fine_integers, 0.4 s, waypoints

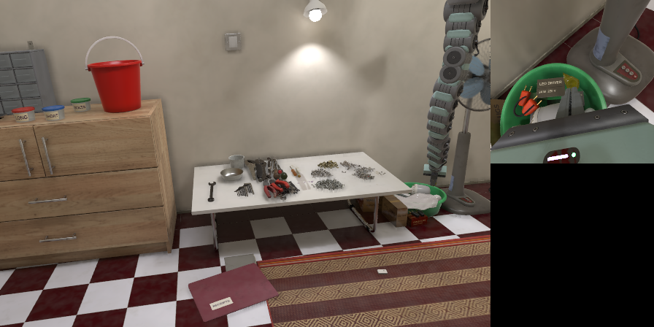R 398 -136 157, 46 -27 -85, -51 -86 0, 2. Base. Camera -1483 1060 1065, 94 -6 -34, -9 -99 -6
39754,-13568,15718,27862,-7635,7974,178,0,0,0

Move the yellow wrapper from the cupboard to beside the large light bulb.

39966,-13816,15428,27828,-7703,7973,49,-3,-3,0
